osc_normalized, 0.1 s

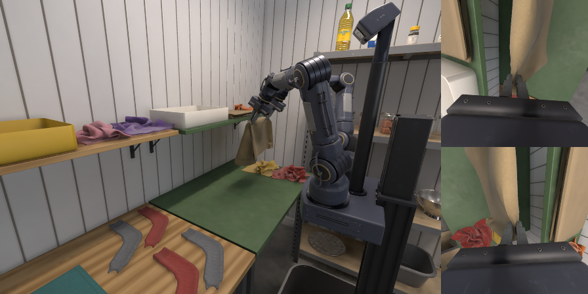R 468 -137 424, 50 0 -87, 87 0 50, 8. L 467 58 423, 50 0 -87, -87 0 -50, 8. Base. Camera -29 1035 585, 56 -79 -27, -82 -58 1

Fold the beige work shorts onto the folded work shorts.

[0.001, -0.002, 0.056, 0.000, 0.000, 0.000, 0.93, 0.000, 0.000, 0.053, 0.000, 0.000, 0.000, 0.90, 0.000, 0.000, 0.000]
